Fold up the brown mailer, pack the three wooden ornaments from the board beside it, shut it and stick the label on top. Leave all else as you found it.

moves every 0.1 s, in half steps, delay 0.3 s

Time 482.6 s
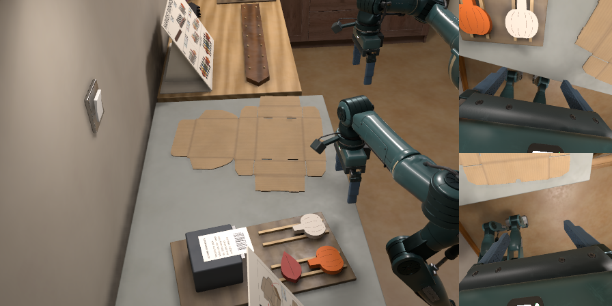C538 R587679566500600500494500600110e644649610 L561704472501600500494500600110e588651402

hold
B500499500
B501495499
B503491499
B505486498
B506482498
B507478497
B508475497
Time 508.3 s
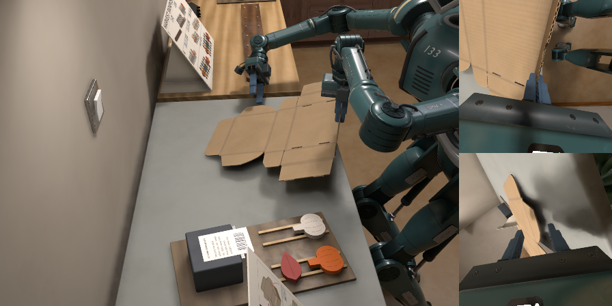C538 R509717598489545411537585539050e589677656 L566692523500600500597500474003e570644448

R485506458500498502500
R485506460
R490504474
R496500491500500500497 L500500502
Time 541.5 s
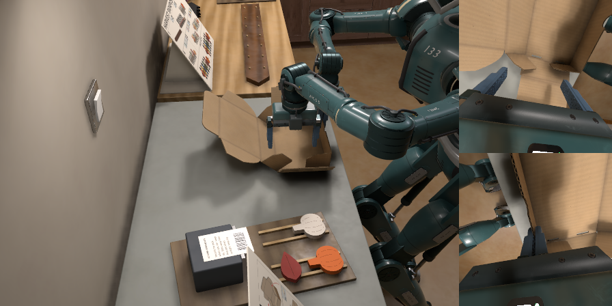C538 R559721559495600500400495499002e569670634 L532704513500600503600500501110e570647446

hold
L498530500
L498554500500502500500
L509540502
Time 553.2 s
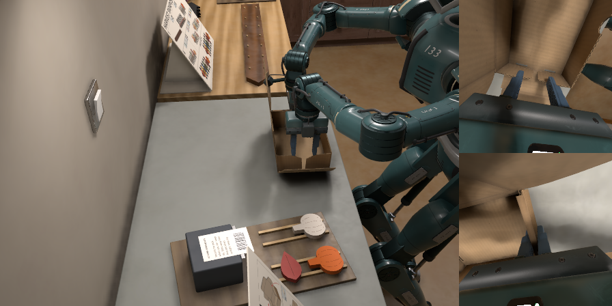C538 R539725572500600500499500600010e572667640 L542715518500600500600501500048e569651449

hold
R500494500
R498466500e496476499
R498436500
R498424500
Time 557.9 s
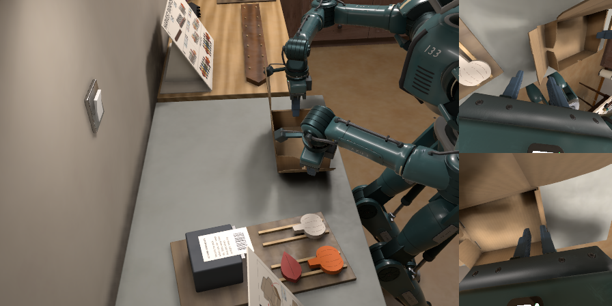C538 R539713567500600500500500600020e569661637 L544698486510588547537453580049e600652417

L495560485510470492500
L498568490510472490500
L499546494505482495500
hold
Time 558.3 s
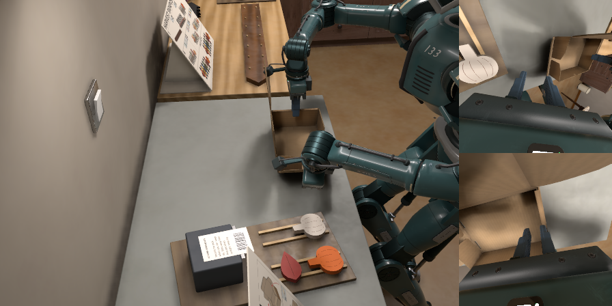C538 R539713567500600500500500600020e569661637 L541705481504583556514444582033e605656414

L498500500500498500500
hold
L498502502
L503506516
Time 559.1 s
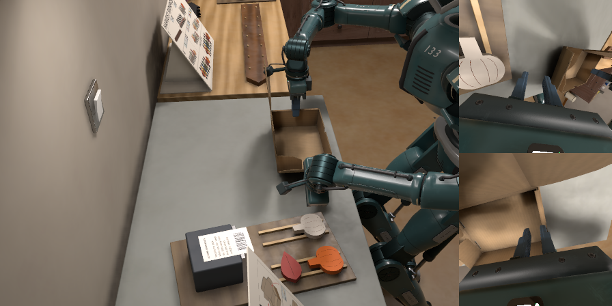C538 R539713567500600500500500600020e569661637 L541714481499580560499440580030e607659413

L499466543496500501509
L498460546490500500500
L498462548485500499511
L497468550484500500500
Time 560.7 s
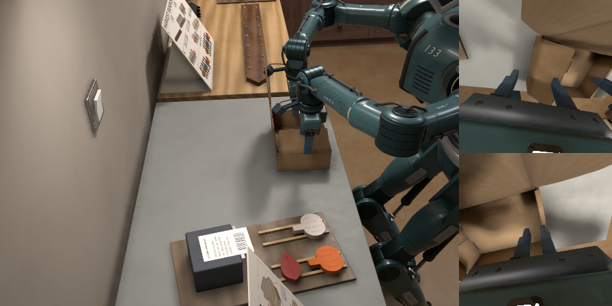C538 R539713568500600500500500600020e569661637 L542705517499599511499489599067e574641443

L498544500498500498489
L499538496
L499530496500500500487
L499522496
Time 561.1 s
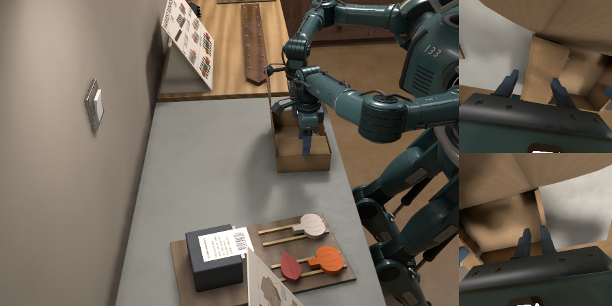C538 R539713567500600500500500600020e569661637 L542712521499600500499500600067e568642452

L499522494500500500487
L498518492
L501518494500502500495
L500524498
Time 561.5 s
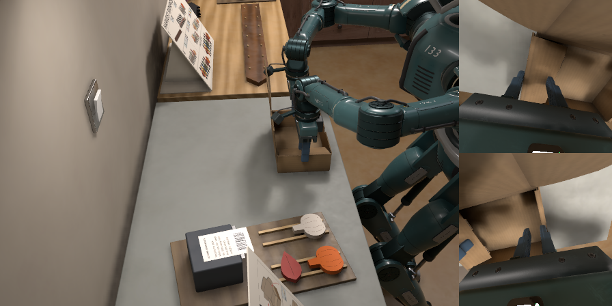C538 R539713567500600500500500600020e569661637 L542719520500600500499500600045e568646452

L500528500
L498528500
L500526500500500498490
L500516498
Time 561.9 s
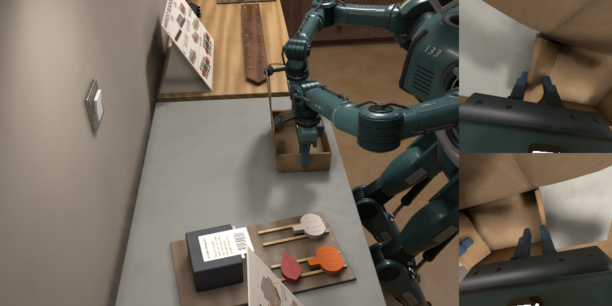C538 R539713567500600500500500600020e569661637 L542722519499600500500500600032e568647451

L500508500500500500490
L499504496e502496498
L501502494500500500490e503492495
L501500494498500500490
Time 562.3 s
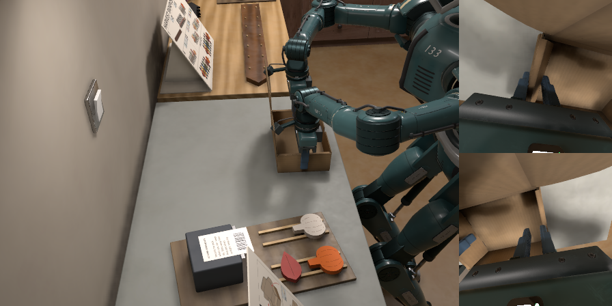C538 R539713567500600500500500600020e569661637 L542726519500600500499500600026e567649452

L501500494496500499490
L499500494496500499491
L499500496496500499492
L500500498496500499493
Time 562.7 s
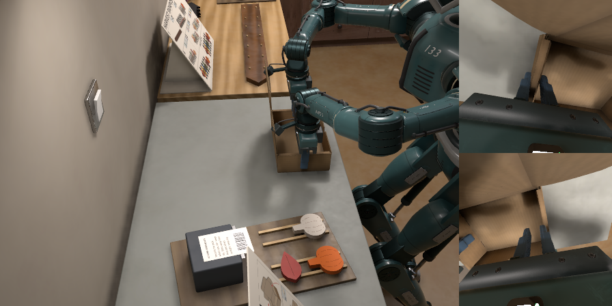C538 R539713567500600500500500600019e569661637 L542725518499600502499498600019e568649450

L500502500496500501494
L498502502498500500495
hold
hold
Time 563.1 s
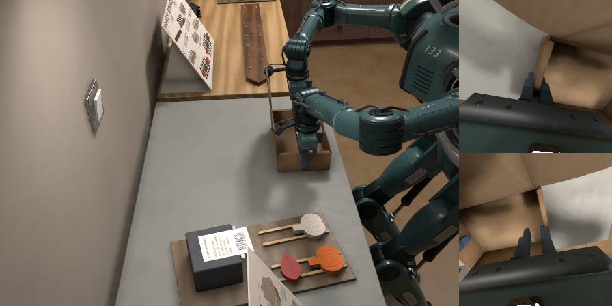C538 R539713567500600500500500600020e569661637 L542725517500600501499499600009e568648450

L498502502500500500508
hold
L498506502
L498510502
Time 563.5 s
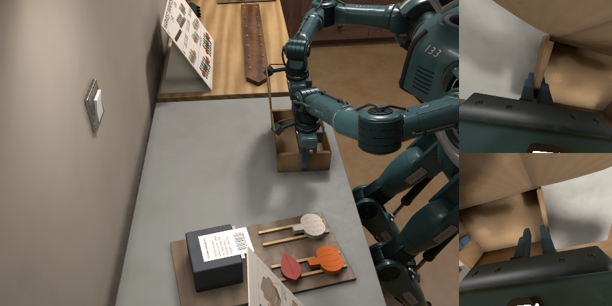C538 R539713567500600500500500600020e569661637 L542725517500600499499501600008e568648450

L498514502
L500518502
L500522500
L500522500502500500511
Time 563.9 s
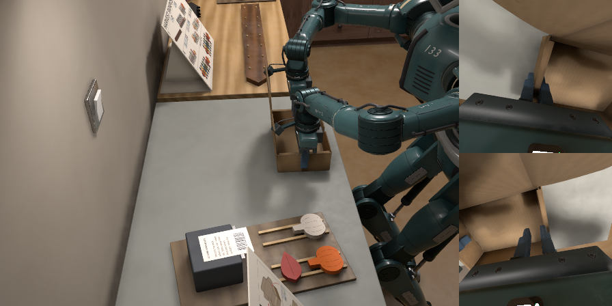C538 R539713567500600500500500600020e569661637 L542725517500600499499501600009e568648451

hold
hold
hold
L498494500
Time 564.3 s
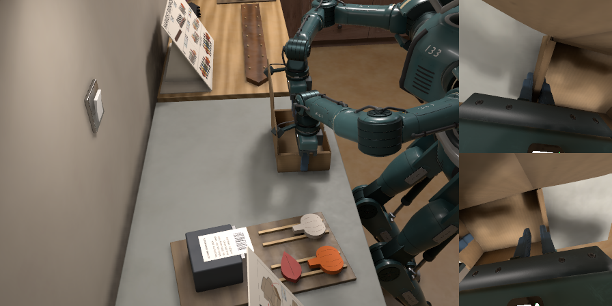C538 R539714567500600500500500600020e569661637 L543728517500600500499500600016e568649450

L498466500
L500434500
L500422502
L499428504e506462501
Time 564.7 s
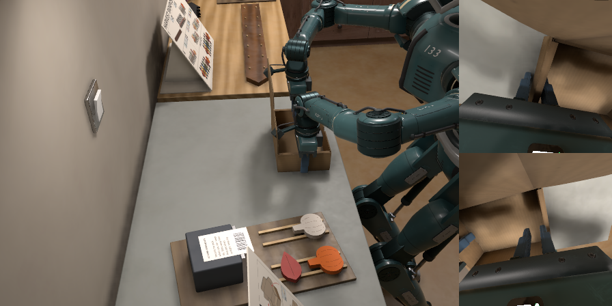C538 R539714567500600500500500600020e569662637 L542727517500600500499500600020e568650450

L498458519e497474515
L499492531e489492525
L501514524
L500520508
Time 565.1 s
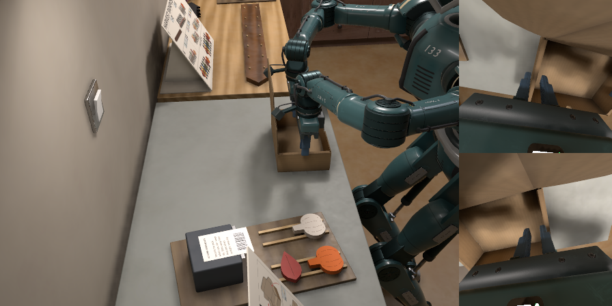C538 R539714567500600500500500600020e569661637 L542712518499600500499500600020e570642449

L498522500
L498520500
L500518500
hold
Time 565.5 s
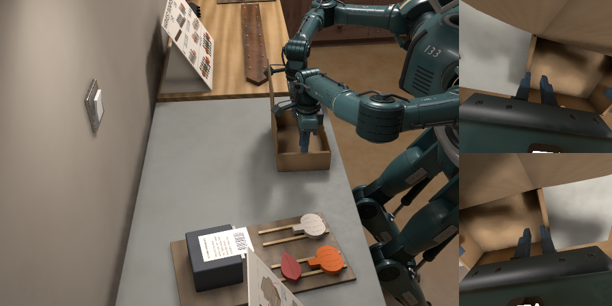C538 R539714567500600500500500600020e569662637 L542714522499600500499500600020e568642453

hold
L500520498
L500522498
hold
hold
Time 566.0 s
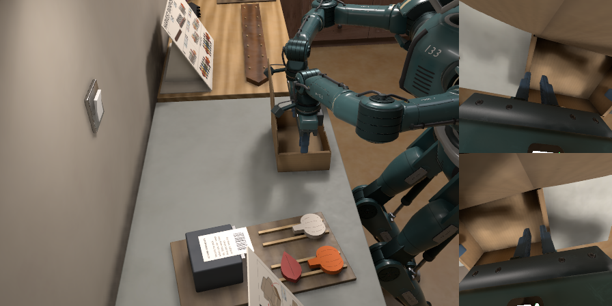C538 R539714567500600500500500600020e569662637 L542714522499600499499501600020e567643453

hold
hold
R498486500 L500500498
R503464505 L501478494502502498503
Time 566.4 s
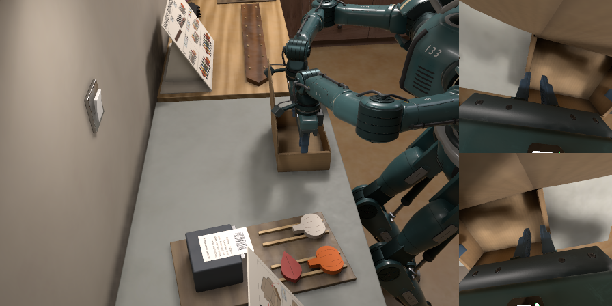C538 R539714567500600500500500600020e569662637 L542714522499600499499501600020e567643454

R522446526498494502500 L508458472502508500500
R540442544497488503500 L515452446502514500508
R530454545493478506500 L507472439500524500500
R510466535492470508500e535484548 L498496443500530500507e528496459
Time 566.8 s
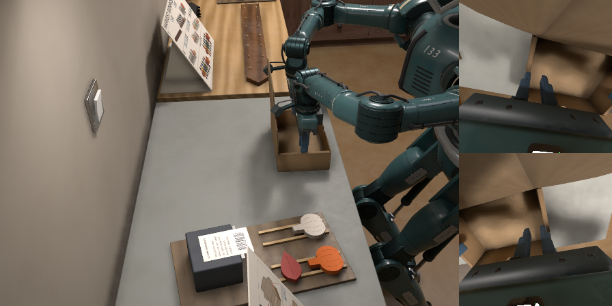C538 R539710568500600500500500600020e569660637 L542713521500600499500501600023e568642453

R498474527490466508500 L492508446498534500500e525502464
R495476524490466508500 L493506448498534500508
R495476522490466508500 L492508446498534498500
R493476522490466508500 L492508446500534500507
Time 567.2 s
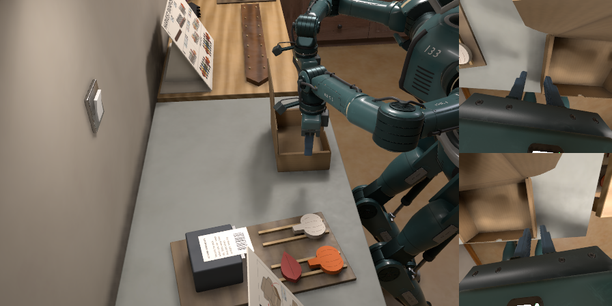C538 R545700577496600494484505599020e577656648 L544706509500600500516500599038e575640442

R492478520490466508500 L493508448500534500500
R494478520490466508500 L493508448498534500508
R495478522490466508500 L492508446498534500500
R495478522490466508500 L492506446498534500507
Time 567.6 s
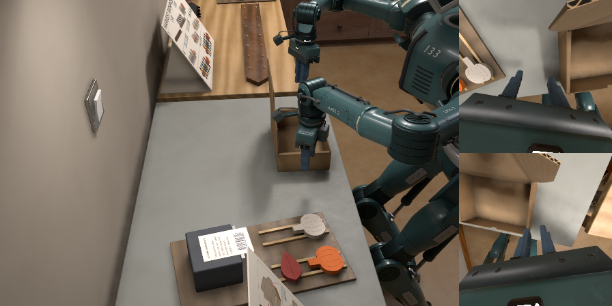C538 R544694582492598484458511590020e583655655 L542708498500600500542500591053e580643434

R492476520490466508500 L493506448498534500500
R490478519490466508503 L493508448498534498508e522502481
R485478516490466508500 L492508446500534498500
R480478513488466509500 L492506446500534500508
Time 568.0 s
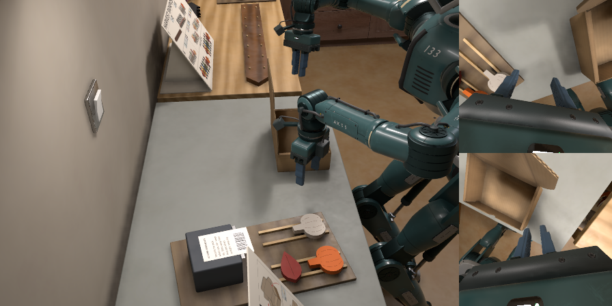C538 R543689586491596474435514574020e589656661 L540709486500600500564500577068e586645427

R475480508488466509500 L495508448498534500500
R466482501490466508507 L493508448498534500507
R450484495490466508500 L493508448500534500500
R438484487490466510505 L492508446500534500508
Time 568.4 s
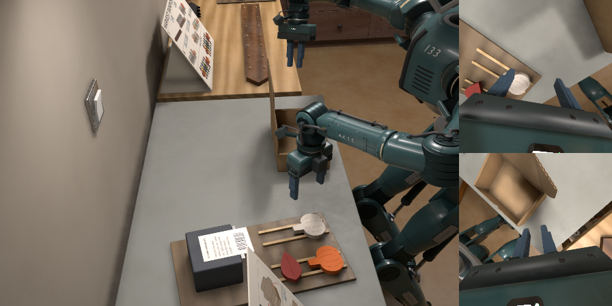C538 R540684590492593464417514554023e592657663 L539711475500600500582500557084e592647423

R430486481490466510500e452498457 L492506446498534500500
R430488481490468508500e451492454 L494506452498530500500
R457494489493480506500e471496470 L495504470500518500500
R487498497
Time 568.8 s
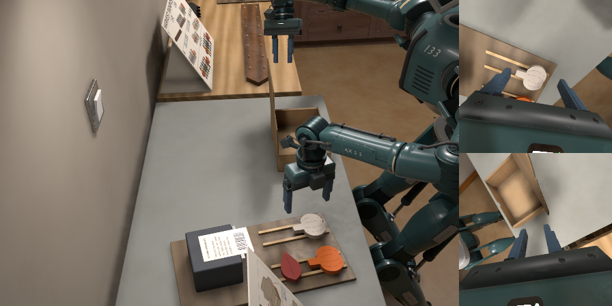C538 R529680589497589455405511529035e586658658 L537713463500600500594500534099e597649419

hold
R500500500 L500500502498500500500
hold
R500502498 L500506500
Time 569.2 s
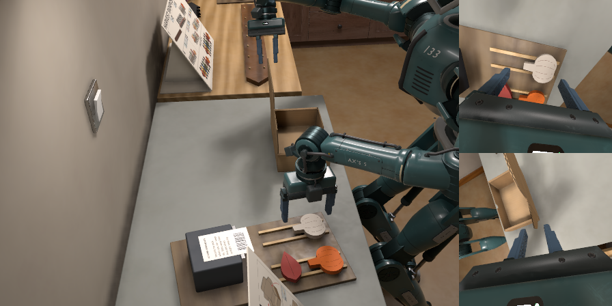C538 R520678586501587450401508513035e579657651 L536713456500600500598500519099e600650417

R501510494 L507526503500502500500e500498500
R499522488500502500497 L511548504500504500500e503506497
R501528485 L507544503
R501528485500500502500 L504532499
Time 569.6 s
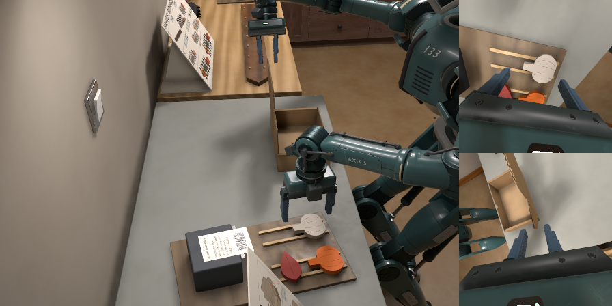C538 R520678586500587450401508513035e579657651 L536714457500600500598500519099e599650417

R499526486500500502500 L500524500
R501526485500502502468 L500524500500500500468
R501528485 L500516500
R499526488 L500504500
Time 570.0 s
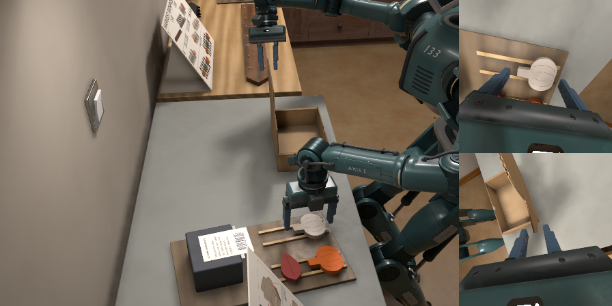C538 R520683583499587450401507514032e579659651 L537722457500600500598500518099e599652417

R500514492
hold
R500502498
hold
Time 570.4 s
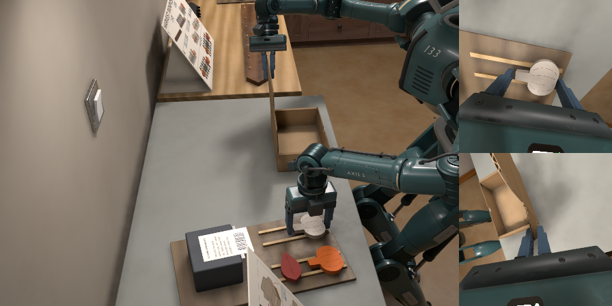C538 R519689580498587450401507515005e579662651 L537726457500600500598500518081e599653418

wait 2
L500456500
L501416506
L505412530
L506432556500500500500e484472512
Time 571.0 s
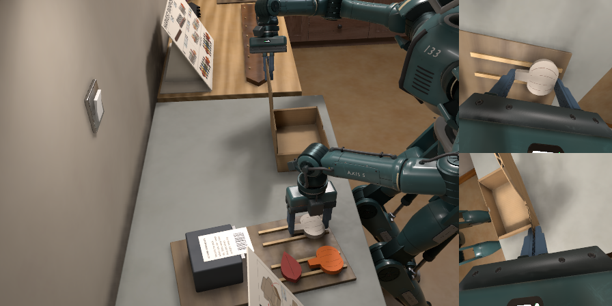C538 R520689580498587450401507515002e579662651 L537726457500600500598500518077e599653418

L509462578e470474521
L512486594e457482530
L512498600502500500500e452486535
L512500602
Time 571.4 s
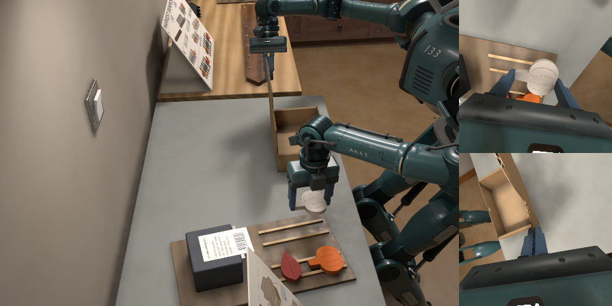C538 R520689580498587450401507515002e579662651 L538708463499600500598501518077e598647418

L514500601
L514500601
L512500600
L508500601e447486567
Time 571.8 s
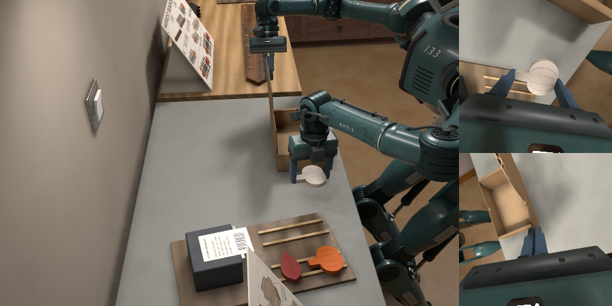C538 R520689580498587450401507515002e579662651 L541707484499600499598501518077e588644426

L502500602502500500500
L500502600
L497502599
L495502599e462496586
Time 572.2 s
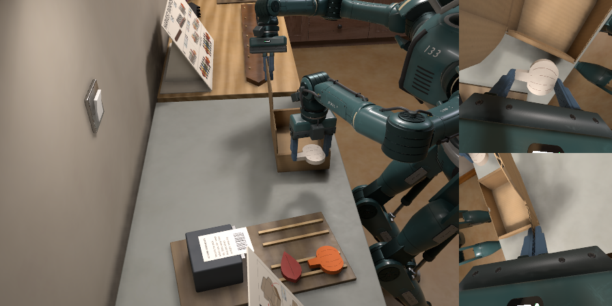C538 R520689580498587450401507515002e579662651 L544707507499600499598501518077e576642440

L496504601e467496591
L496502601502500500500e473502590
L495502599e479506591
L494508593e485510589
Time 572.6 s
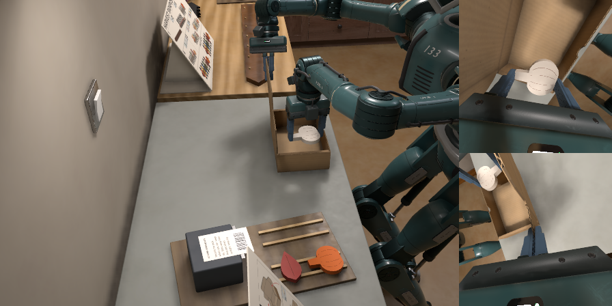C538 R520689580498587450401507515002e579662651 L544707529500600499598500518077e566641458

L496538575e489526572
L498568548e492538549
L498582521e495544524
L499580504e496542511
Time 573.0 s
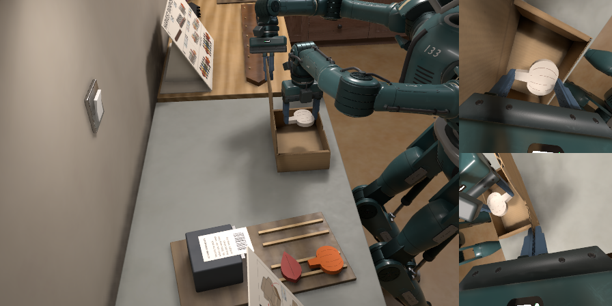C538 R520689580498587450401507515002e579662651 L543708551500600499598500518077e561642479

L498558498
L498534498
L500514500
hold
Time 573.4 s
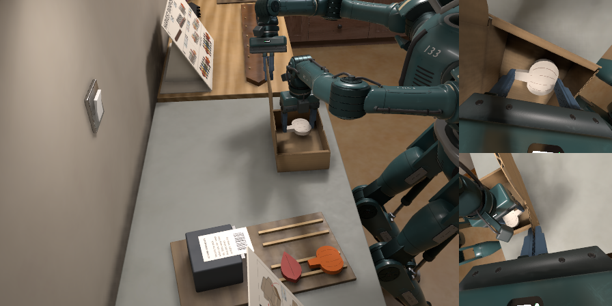C538 R520689580498587450401507515002e579662651 L543724557500600500598500518077e560651486

hold
L500500500500502500510
hold
L500500500500500500500
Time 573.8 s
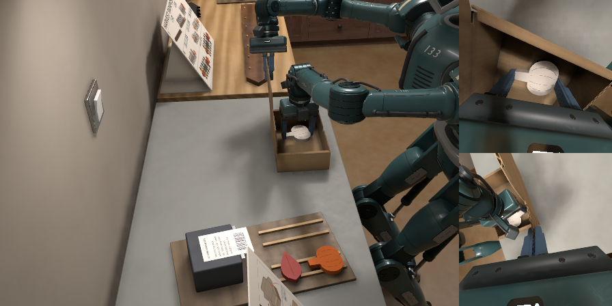C538 R520689580499587450401507515002e579662651 L543729557500600500598500518077e560654487

hold
L500494500
L500458500
L500418498
L500406484e505448476
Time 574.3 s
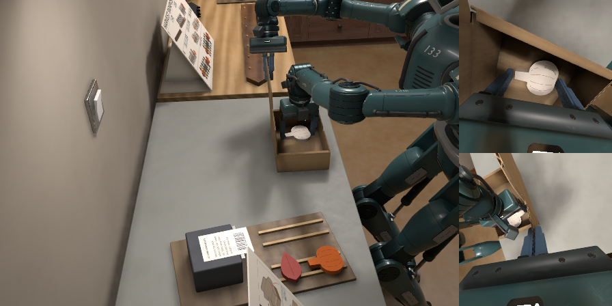C538 R520689580499587450401507515002e579662651 L543729557500600500598500517087e560654487

L502416465e508448461
L505446438e510466434
L505478413500500498503e514484413
L504494399e520492403
